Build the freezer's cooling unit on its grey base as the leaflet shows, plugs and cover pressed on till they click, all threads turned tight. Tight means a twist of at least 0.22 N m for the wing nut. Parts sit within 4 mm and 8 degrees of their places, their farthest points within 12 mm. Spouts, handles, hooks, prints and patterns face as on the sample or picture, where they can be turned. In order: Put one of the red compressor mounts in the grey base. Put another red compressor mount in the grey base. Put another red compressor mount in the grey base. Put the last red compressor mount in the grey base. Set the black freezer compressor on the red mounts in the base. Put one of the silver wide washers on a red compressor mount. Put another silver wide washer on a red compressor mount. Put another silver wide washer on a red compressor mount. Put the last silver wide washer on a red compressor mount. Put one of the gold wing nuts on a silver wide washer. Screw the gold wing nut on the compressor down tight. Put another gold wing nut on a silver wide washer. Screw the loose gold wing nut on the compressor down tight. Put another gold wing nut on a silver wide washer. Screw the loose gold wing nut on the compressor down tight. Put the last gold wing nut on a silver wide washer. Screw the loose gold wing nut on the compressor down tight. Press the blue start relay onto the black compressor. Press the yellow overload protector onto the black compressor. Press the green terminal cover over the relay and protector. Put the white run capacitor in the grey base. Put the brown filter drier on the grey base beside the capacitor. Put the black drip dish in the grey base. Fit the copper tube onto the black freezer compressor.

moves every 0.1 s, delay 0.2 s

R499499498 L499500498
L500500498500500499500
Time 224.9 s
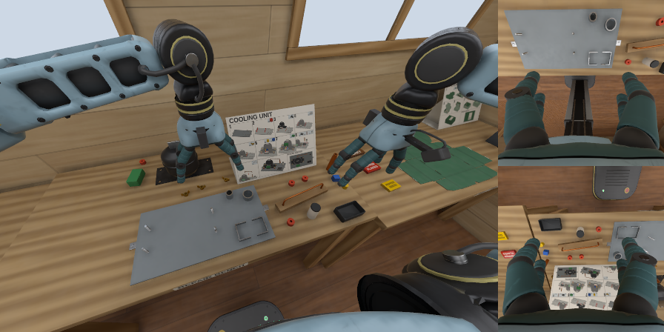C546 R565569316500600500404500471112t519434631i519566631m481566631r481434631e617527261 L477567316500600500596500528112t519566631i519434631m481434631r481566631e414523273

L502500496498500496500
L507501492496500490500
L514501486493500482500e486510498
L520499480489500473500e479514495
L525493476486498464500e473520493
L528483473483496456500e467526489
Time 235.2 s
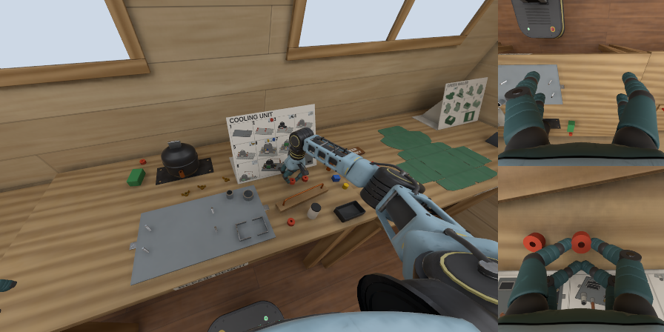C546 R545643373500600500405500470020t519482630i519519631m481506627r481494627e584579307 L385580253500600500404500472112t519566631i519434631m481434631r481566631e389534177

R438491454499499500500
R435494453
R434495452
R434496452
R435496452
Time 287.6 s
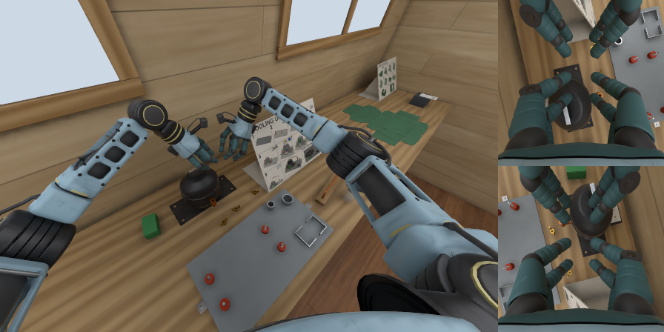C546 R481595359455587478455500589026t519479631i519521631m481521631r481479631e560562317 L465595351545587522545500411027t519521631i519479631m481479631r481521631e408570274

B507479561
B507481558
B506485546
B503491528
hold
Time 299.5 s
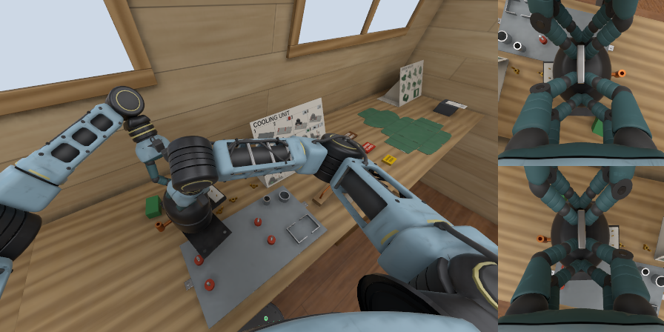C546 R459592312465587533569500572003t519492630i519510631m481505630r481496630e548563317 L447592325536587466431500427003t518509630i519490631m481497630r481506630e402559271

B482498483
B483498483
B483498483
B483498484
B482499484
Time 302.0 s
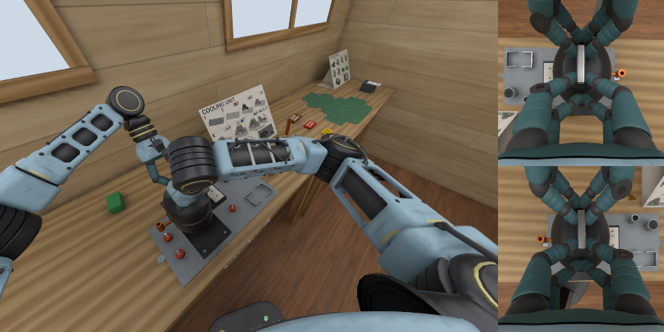C546 R459592312465587533569500572003t519492630i519510631m481505630r481496630e549563316 L447592325536587466431500427003t518509630i519490631m481497630r481506630e403559271

R503494497500500500500 L500494498500500500500
R502497497 L499497499e504495503
R502502497 L499502498e503495503
R502506496 L499506498e503495503
R502506496 L499506498
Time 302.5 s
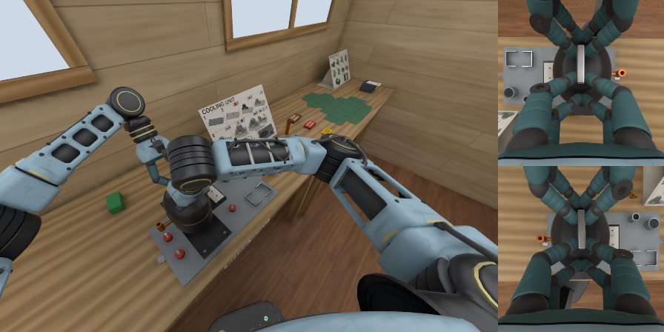C546 R459593312466588532569500572003t519492630i519511631m481505630r481496630e549563316 L446593325535588467431501428003t518509630i519490631m481497630r481506630e403559270

R503503496 L500502498
L500498498
R503495496
hold
hold
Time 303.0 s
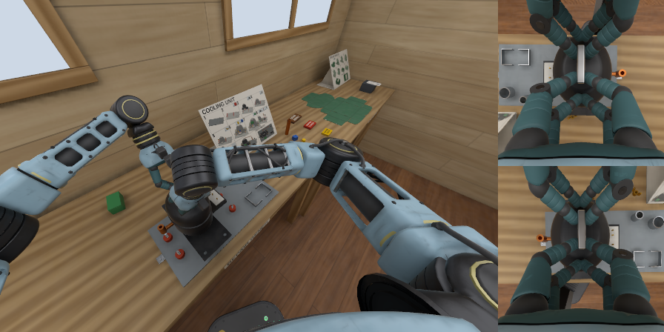C546 R459597312466588532569500572003t519492630i519511631m481505630r481496630e549565315 L446597325535588467431501428003t518509630i519490631m481497630r481506630e402559270

hold
hold
hold
R503496496 L501496497
R504501495 L501500497
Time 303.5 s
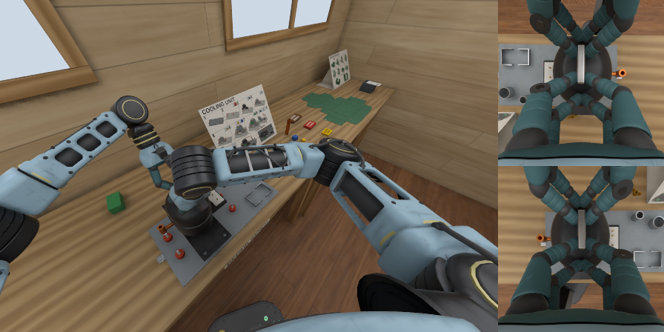C546 R458597312466588532569500572003t519492630i519511631m481505630r481496630e549565315 L446598325535588467431501428003t518509630i519491631m481497630r481506630e402559270

R504508495 L501507496
R504513494 L501512496
R504515494 L502515495
R504514494 L502513495
R503509495 L501509495
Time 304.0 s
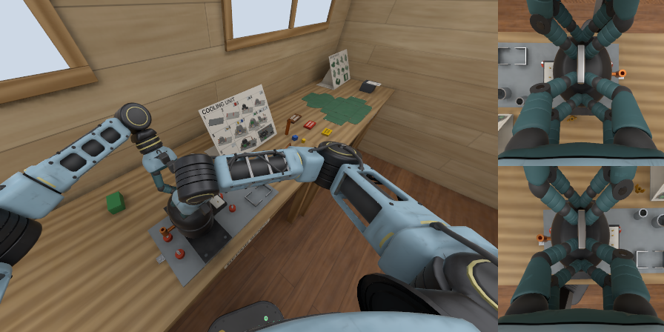C546 R459603312466588532569500572003t519492630i519511631m481505630r481496630e550567315 L446603325535588467431500428003t518509630i519491631m481497630r481506630e402561270

R502505495 L499505495
R501502495 L498501496
R500501495 L498500496
R500500495 L498499496
R501499495e500501500 L499498496
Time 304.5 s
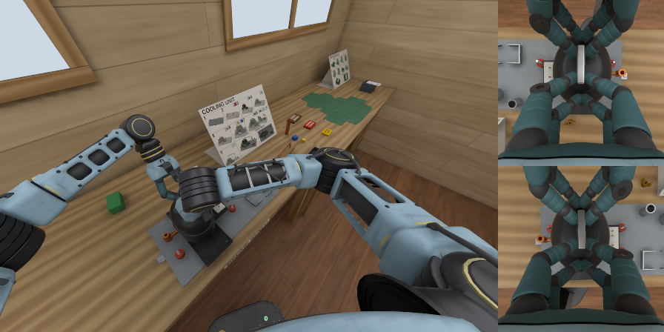C546 R458609311466588532569500572003t519492630i519510631m481505630r481496630e550571314 L446609324535588467431500427003t518509630i519491631m481497630r481506630e401564268

Re501501500 L500498498
hold
R504498499501500501500
hold
hold
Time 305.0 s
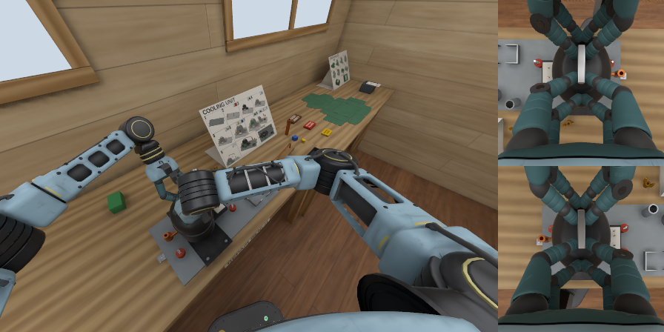C546 R458610311465588533569500573003t519492630i519510631m481505630r481496630e550572315 L445610324536587467431501428003t519510630i519491631m481497630r481506630e401565269

L501492500500500500500
hold
hold
hold
hold
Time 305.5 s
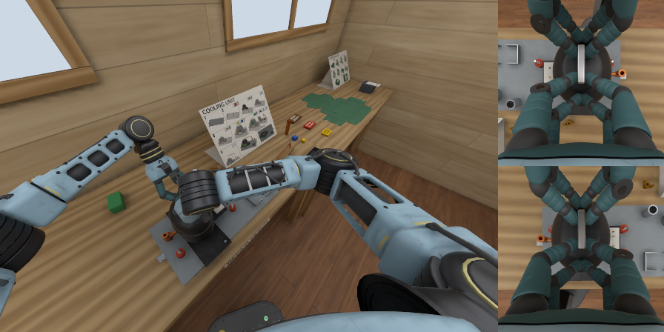C546 R457609311464587533569500573003t519492630i519510631m481505630r481496630e550572315 L445609324536588467431501428003t519510630i519491631m481497630r481506630e401564269

L501491499500500500500
Rm500460459r500540459 Lm500541457r500458458
Rm500461459r500539459 Lm500540457r500459458
Lr500460459
Rm500462459 Lm500539457r500461459
Rm500463460r500538459 L501491498500500500500m500538457
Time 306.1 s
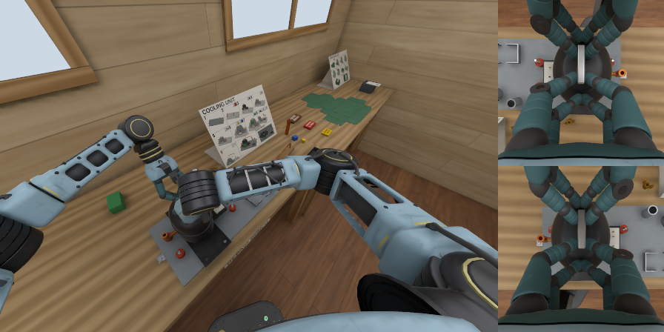C546 R457609311464587533569500573003t519492630i519510631m481504629r481496629e550572315 L445609324535588468431501428003t518510630i519491631m481497630r481505630e401564268

Rr500537459 Lr500462459
Rm500464461r500536460 Lm500537459r500463460
Rm500465461r500535461 Lm500536459r500464461
R503505498t500524486i500465476m500476478r500524478 L502498497t500477486i500535475m500525477r500475478
R503504498t500506497i500491496m500499497r500501497 Lt500494498i500510496m500501497r500499497
Rt500498500i500502500m500509502r500491502 Lt500501500i500498500m500491502r500509502
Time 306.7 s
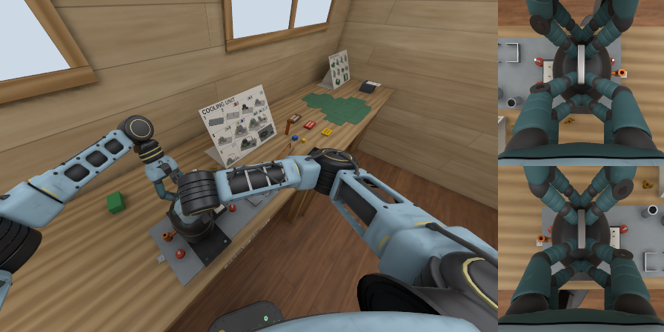C546 R457609311465587533569500573003t519491630i519510631m481505627r481496627e550572314 L445609324534588469431501428003t518510630i519491631m481496627r481505627e400564268

R504502500t500497500i500504500m500511503r500489503 Lt500503500i500496500m500489502r500511502
R504499500t500494500i500506500m500513503r500487503 L503500499t500506499i500492499m500485502r500513502
R503491500t500491500i500508500m500512503r500487503 L503505499498499500500t501509499i500490499m500486502r500512502
R505483499500498500500t499491500i500507500m500510502r500490502 L502507499t501509500i500493500m500490502r500508502
R513477493500493500500m500506502 Lt500504501m500495502
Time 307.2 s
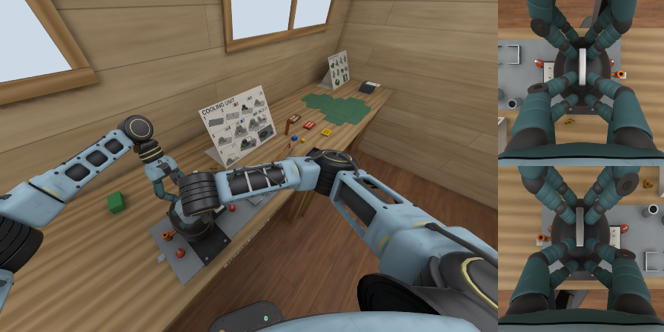C546 R457610312464587534569500572014t519485631i519515631m481516629r481484629e549572316 L445609325535588468431502428015t518515630i519485631m481484629r481517628e400565270

R522477492500485500500t500498500r500497501 L501499498499500500500t500500501
R525481498500473500500t500501500m500500501r500499501 L501489498m500500501r500500501
R524488508500463500500r500500501e549490500 L499477501t500498500i500503499m500502500
R522492516500458500500r500501500 L491465510t500501500i500499500m500501500
R520494519500456500500m500499500 L488459514500496500500t500501500
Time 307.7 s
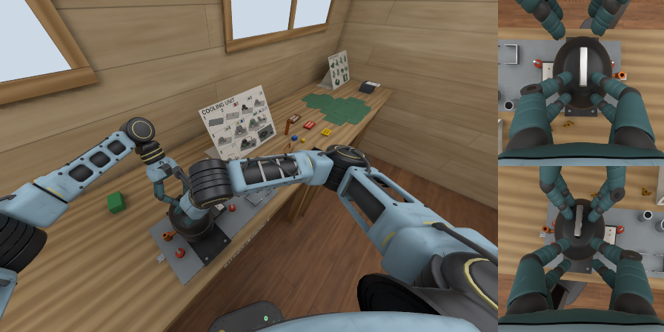C546 R463602310460587528557500582027t519478631i519521631m481524631r481476631e557570316 L445610324536587467431500428025t519521631i519480631m481477631r481523630e401565270

R518494520500455500500m500499500r500501500 L498464509500483500500
R517494520500455501500r500501500 L513473499500470500500
R516494519500455501500m500499500r500501500 L524484491500460500500r500499500e474502478
R516494518500455501500r500501500 L529490488500455500500m500501500e472503474
R516494518500455501500m500499500r500501500 L531495487500453500500
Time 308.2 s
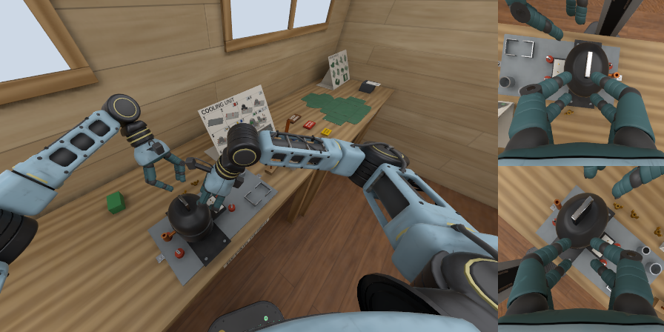C546 R470599317451587499497500600026t519479631i519521631m481522631r481477631e572567314 L444596328540587473443500418026t519521631i519479631m481478631r481522631e399560270

R516494519500455501500r500501500 L532498487500452499500
R515494519500455500500 L533500487500452499500
R515495519501455500500 L533501488500452498500
R515495518501455500500 L534501488500453498500
R515494518501455500500 L534501488500453499500
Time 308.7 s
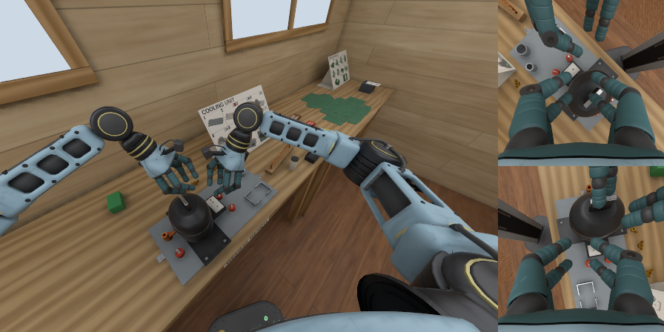C546 R477597325461587468436500577026t519479631i519521631m481522631r481478631e569566316 L457593324547588504508501400026t519521631i519479631m481478631r481522631e389561260

R515495516500457500500e463482505 L535501487501453499500
R513495514500462500500e467476504 L535501488501453499500
R511497510501471499500e475475503 L535501488501452499500
R508497507502480499500e484479501 L534501489501453499500
L533500490501454499500
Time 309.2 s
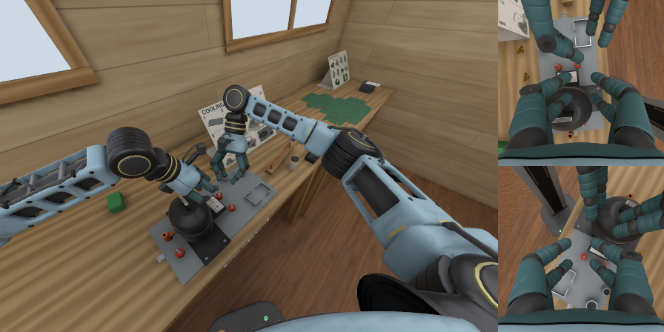C546 R485595333489586450402499519026t519479631i519521631m481521631r481479631e553558318 L472594320532587537575501434026t519521631i519479631m481479631r481522631e391559263

L531500491501459499500
L524500493501468500500
R500499499500500500500 L516500495500478500500
R500499499 L508500496500488500500e517496510
hold
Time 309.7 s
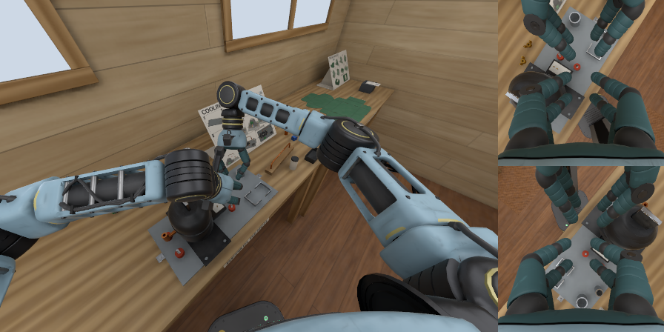C546 R486595335496587451400499507026t519479631i519521631m481521631r481479631e551555318 L483594317508587549599500484026t519521631i519479631m481479631r481522631e405558274

hold
hold
hold
B500499501
B500496507
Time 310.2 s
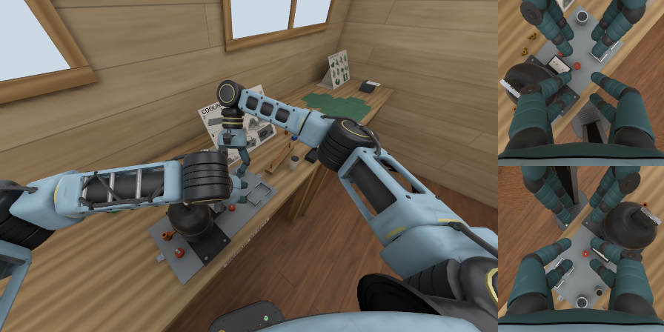C546 R486594335496587450400499507026t519479631i519521631m481521631r481479631e551555318 L485594317502587549600501494026t519521631i519479631m481479631r481522631e409556277

B501491517
B502486529
B503480539
B503475549
B504470558
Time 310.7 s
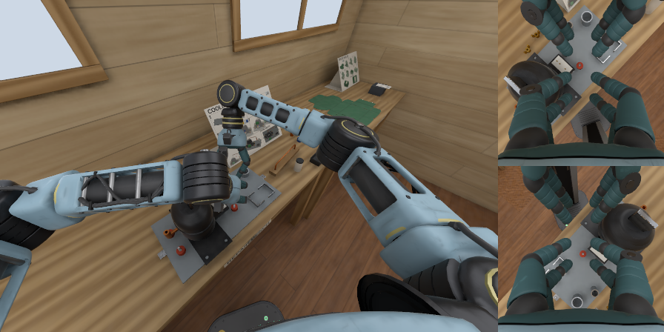C546 R486594335496587450400499507026t519479631i519521631m481521631r481479631e552555318 L485594317503587550600500494026t519521631i519479631m481479631r481522631e409556278

B505466566
B506463572
B507461577
B507459581
B507458583
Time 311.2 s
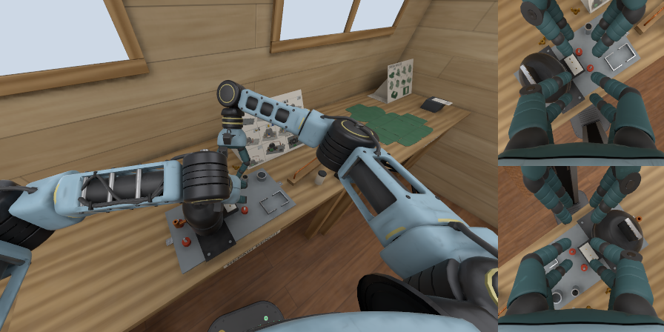C546 R486594335496587450400499507026t519479631i519521631m481521631r481479631e551555319 L485594317503587549600500494026t519521631i519479631m481479631r481522631e409556277

R500500499 B507458583
B508459582
B507460579
B506462575
B505465569
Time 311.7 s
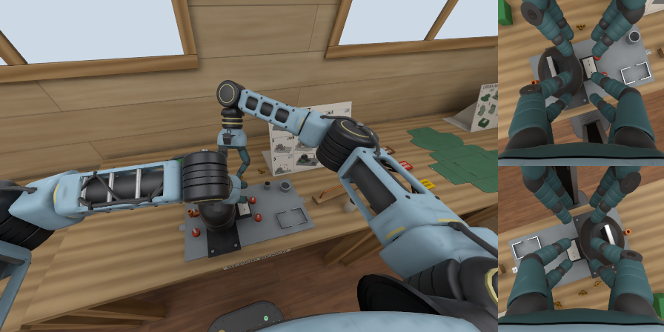C546 R486594335496587450400499507026t519479631i519521631m481521631r481479631e551555317 L485594317503587550600500494026t519521631i519479631m481479631r481522631e408556279

B505469562
B504473554
B503477544
B502482534
B502488523
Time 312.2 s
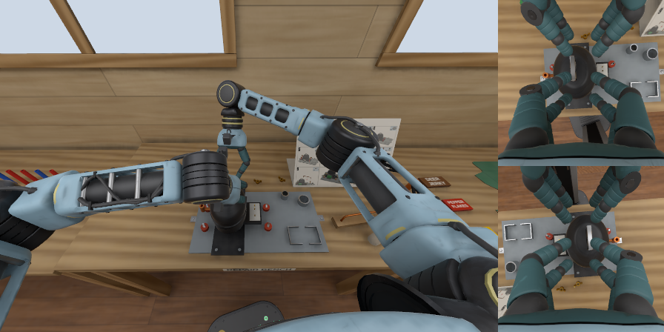C546 R486594335496587450400499507026t519479631i519521631m481521631r481479631e550555318 L485594317503587549600500494026t519521631i519479631m481479631r481522631e409556277

B501494513
hold
hold
hold
hold
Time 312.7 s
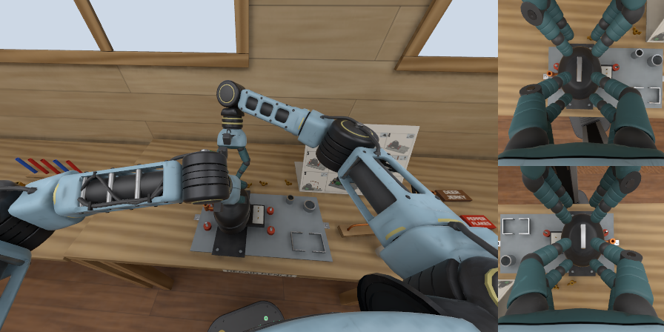C546 R486594335496587450400499507026t519479631i519521631m481521631r481479631e551555318 L485594316503587549600500494026t519521631i519479631m481479631r481522631e409556277

hold
R501504499 L501504500
R502508498 L501508499
R502510498 L501510499
R502509498 L501509499501501500500
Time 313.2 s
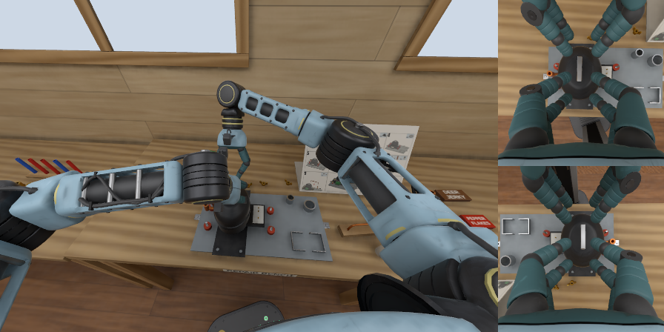C546 R486595335496587450400499507026t519479631i519521631m481521631r481479631e551555318 L485595317503587549600500494026t519521631i519479631m481479631r481522631e409556277

hold
L500502499
hold
hold
hold
hold
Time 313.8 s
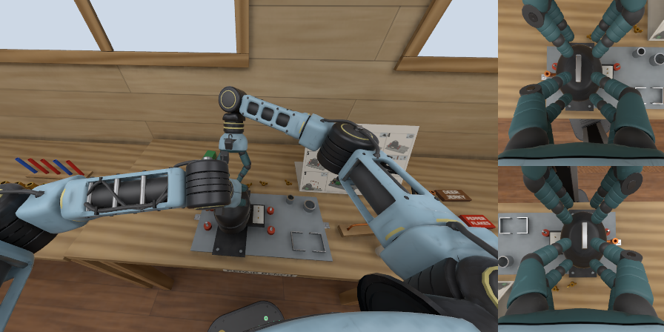C546 R487598335496587450400499507026t519479631i519521631m481521631r481479631e552557318 L485598317503586550600500493026t519521631i519479631m481479631r481522631e409558277

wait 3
R498505499 L499505500
R497511499500501499500 L498511501
R496516500 L497516501
R497518500 L497518501
R498519500 L498519499e497516496
R499519499 L499518499e498522495
R500516498 L500516498e500523495
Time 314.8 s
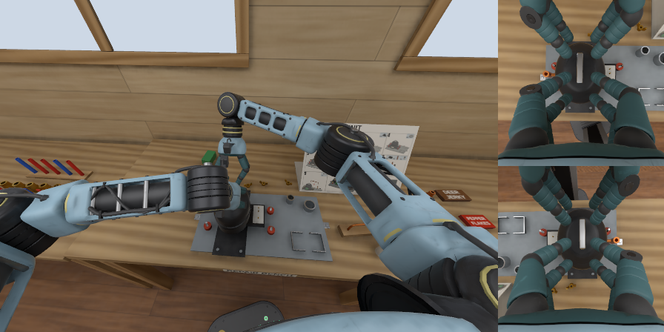C546 R486602335497587450400500507026t519479631i519521631m481521631r481479631e550559318 L485602317503587550600500493026t519521631i519479631m481479631r481522631e408560276

R500512498 L500513499e500518496
Le499511497
R501503499
hold
Rt500505500i500495500m500495500r500504500 Lt500495500i500505500m500504500r500496500
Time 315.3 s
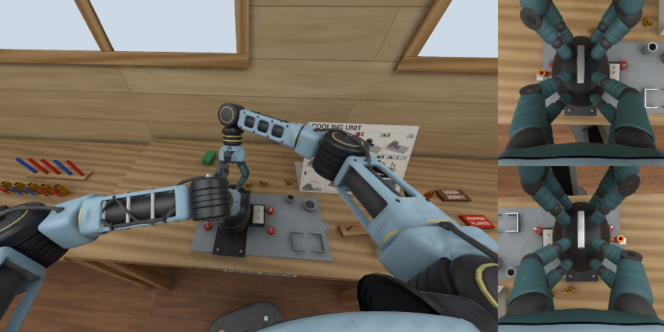C546 R485609335497587450400500507026t519479631i519521631m481521631r481479631e550562318 L484609318503587550600500493026t519521631i519479631m481479631r481522631e408568274

hold
Rt500505500i500495500r500504500 Lt500495500i500505500m500504500r500496500
Rt500505500i500495500m500495500r500504500 Lt500495500i500505500m500504500r500496500
Rt500505500i500495500m500495500r500504500 Lt500495500i500505500m500504500r500496500
Rt500505500i500495500r500504500 Lt500495500i500505500m500504500r500496500
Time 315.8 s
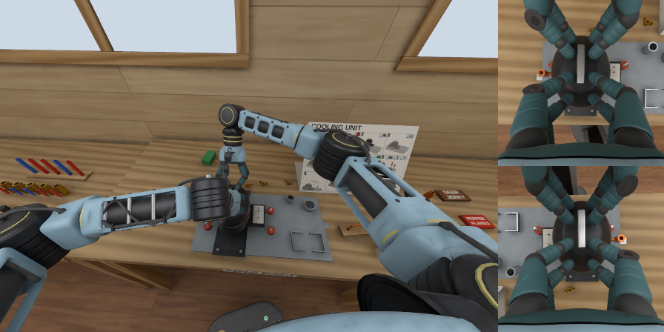C546 R485609335497587450400500507017t519484631i519517631m481517631r481482631e550562318 L484609318503586550600500493017t519517631i519483631m481482631r481518631e408569274

Rt500505500i500495500m500495500r500504500 Lt500495500i500505500m500504500r500496500
Rt500505500i500500499m500495500r500504500 Lt500495500i500501500m500504500r500496500
Rt500499500i500500499m500495500r500504500 Lt500500499m500504500r500496500
Rm500495500r500504500 Lt500501499m500504500r500496500
Rm500495500r500504500 Lm500504500r500496500
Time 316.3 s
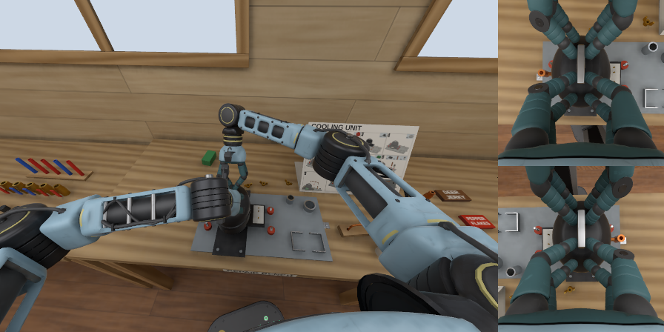C546 R485609335497587450400500507007t519490632i519513632m481511631r481487631e550562318 L484609318503586550600500493007t519511632i519488632m481487631r481513631e408569274

Ri500499500r500504500 Lm500504500r500496500
Rt500501500m500499500r500500501 Lm500499500r500496500
Rt500515493i500479490m500481488r500519489 Lr500496500
Rt500527484i500462474m500464471r500536472 Lt500487494i500522489m500519490r500482490
Rt500533475i500454458m500457455r500544456 Lt500475485i500539473m500537473r500466474
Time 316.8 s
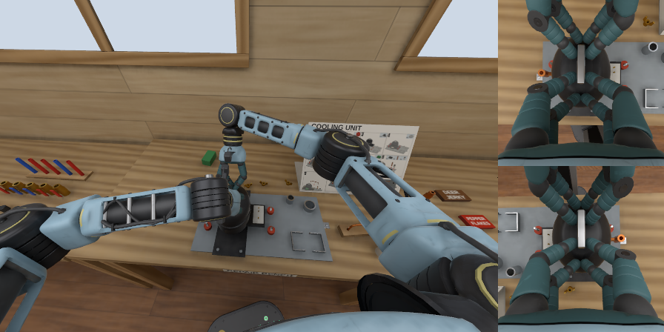C546 R485609335497587450400500507009t519488631i519514631m481506631r481491631e550562318 L484609318503586550600500493009t519512631i519487632m481492631r481507631e408569274

Rt500532476i500455459m500458457r500543458 Lt500468477i500547457m500545457r500459458
Rt500531477
L500499498
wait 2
R500497499 L500498498
R500496499 L500497498
R500495499 L500496498
R500493499 L500494498500500499500
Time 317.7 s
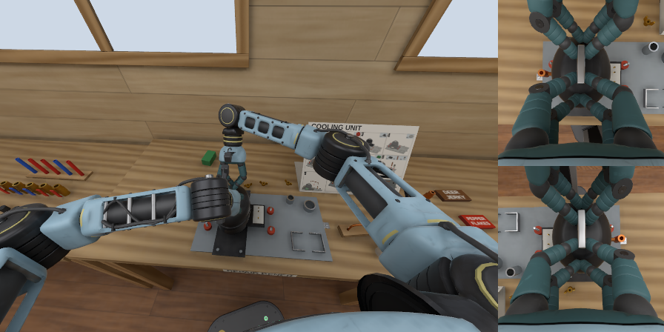C546 R485609335497587450400500507003t519492629i519511630m481503629r481494630e550562318 L484609318503587550600501493003t519509629i519490631m481494630r481503629e408569274

R500492499 L500492498
R500490499 L500490498
R500485499 L500486498
R500479498 L501480497
R500470496 L501471495502501500500
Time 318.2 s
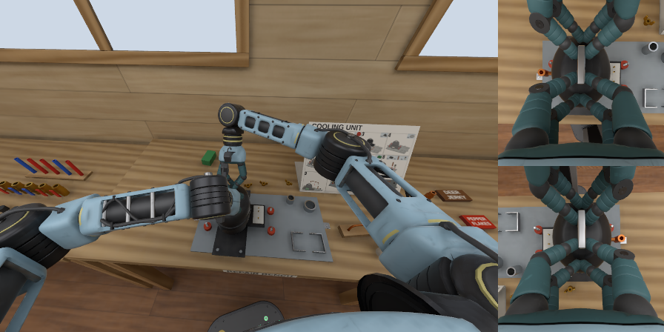C546 R486609334497587451400501508003t518492629i519511630m481503629r481494630e551561316 L484608317503587548600500493003t518509629i519490631m481494630r481503629e409568273

R501463495499501501500 L501464493502502500500
R504456496499506501500 L500457492502507500500
R507460496499512500500 L498459493502512499500
R510469496499517500500e519492501 L497468494502518499500e484490492
R511478496499520500500e525496500 L496479495502520499500e481492489
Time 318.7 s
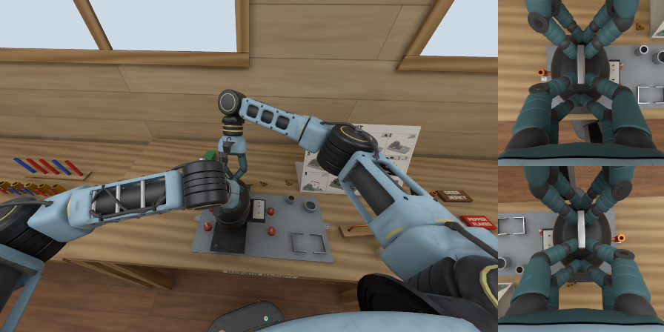C546 R486598334494587451401500511003t518492630i519511630m481503629r481494630e552558317 L484598316505587548599500489003t518509629i519490631m481494630r481503629e409565274

R511484496498522500500e527499498 L496485496502522499500e479496487
R511486495498522500500e528500497 L496487496502522500500e481498487
R511488494498522500500e528500496 L496489496502522499500e483500487
R511489493499522500500e528500495 L496489496502522499500e483500487
R511490493499523501500e528501494 L496490497502522499500e485500488
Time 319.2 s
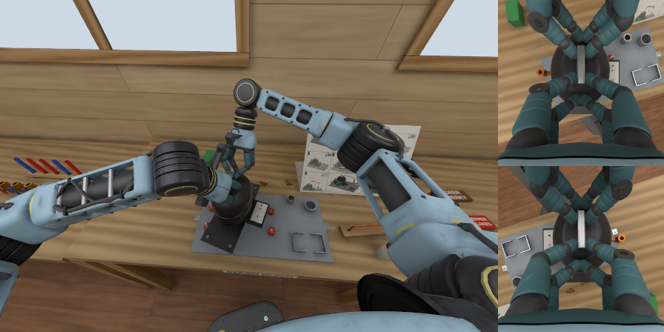C546 R490592332481587455408500540003t518492630i519511630m481503629r481494630e564556316 L483592317519587545592500460003t518509629i519490631m481494630r481503629e402562270

R511491493499523501500e528501492 L495491498501523499500e487502489
R510491493499523501500e527500492 L496492499501522499500e488500490
R510492493499522501500e525500491 L496492499501522499500e491501492
R510492492499522501500e525499490 L496493500502522499500e492501493
R509493492499522501500e524499490 L496493500502522498500e496503495
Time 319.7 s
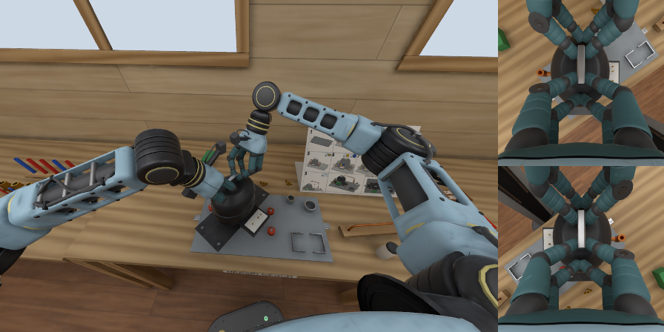C546 R494591331467587464426500567003t518492630i519511630m481503629r481494630e577557313 L482591318533587536574500433003t518509629i519490631m481494630r481503629e397562266

R509493491499522501500e523499489 L496493500501522498500e496503496
R508492491499523501500e522498489 L497492500501522498500e498502498
R508493490499523501500e521498488 L497493501501522498500e500502500
R508493490500523501500e520498488 L498493501501522499500e502501502
R507494490500522501500e519498488 L498494502501522499500e505502504
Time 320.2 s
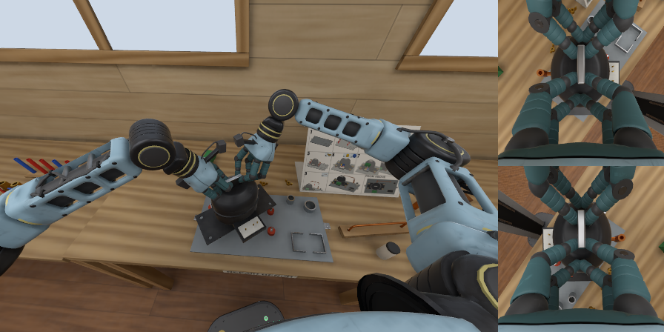C546 R497592328457587476451500587003t518492630i519511630m481503629r481494630e588557308 L481591319543587524549500413003t518509629i519490631m481494630r481503629e396563265

R507494490500522501500e517497488 L498494502501523498500e507501506
R506495490500522502500e516497489 L499495502501522498500e508502506
R506496490500522502500e515497489 L499496502501522498500e511503508
R505497490500522502500e513498490 L499497502501522498500e512504508
R504499490500521501500e510498491 L499499502500521498500e513503509
